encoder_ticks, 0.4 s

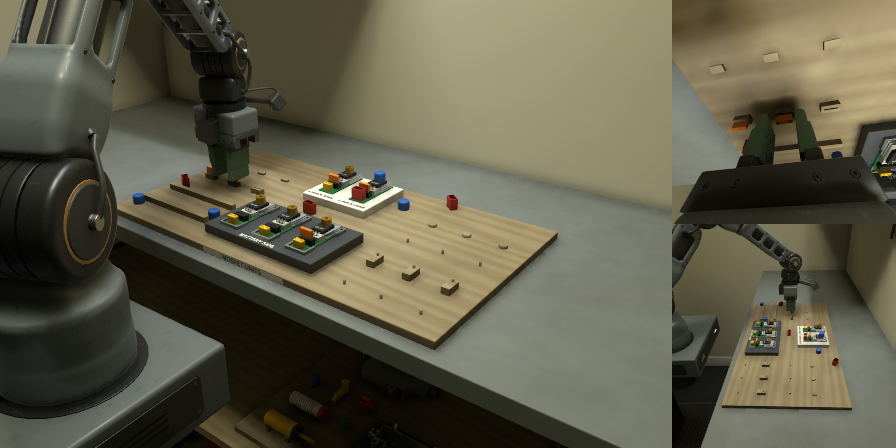R joints -24 33 97 0 50 28, 501 201 43, 1 0 -100, -6 -100 0, 28. Torso joints 462. Base. Camera -215 -549 426, 72 54 -43, 59 -81 -2
1770,2425,3146,2048,2616,2363,28,462,0,0,2048

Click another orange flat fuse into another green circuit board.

1770,2432,3150,2048,2606,2363,28,462,0,0,2048
